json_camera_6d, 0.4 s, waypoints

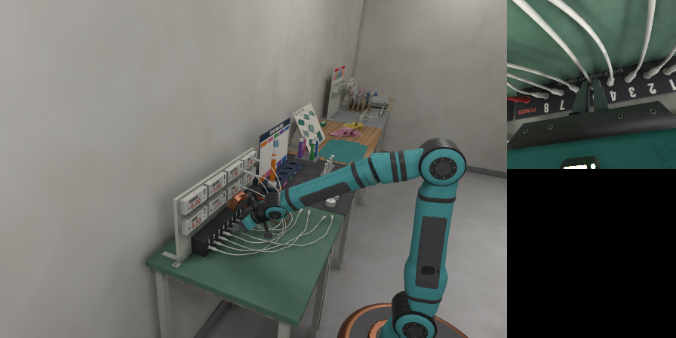R -74 239 1347, -69 47 55, -43 34 -84, 9. Base. Camera 795, 5 -92 -39
{"arm": {"position": [-0.074, 0.239, 1.347], "rotation": [0.579, 0.815, 0.031, -0.433, 0.339, -0.835], "gripper": 0.009}, "base": [0.000, 0.000, 0.000]}

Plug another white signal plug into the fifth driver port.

{"arm": {"position": [-0.093, 0.235, 1.355], "rotation": [0.588, 0.808, 0.031, -0.422, 0.339, -0.841], "gripper": 0.000}, "base": [0.000, 0.000, 0.000]}
